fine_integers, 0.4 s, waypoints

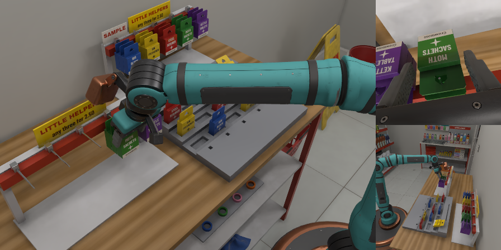R 714 145 189, 38 -14 -91, 34 94 0, 69. Camera 313 716 854, 28 -68 -68, -91 -40 2
71355,14498,18939,4719,26895,-1039,6876

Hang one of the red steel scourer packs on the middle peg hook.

67431,12715,22673,4719,26899,-1041,6876
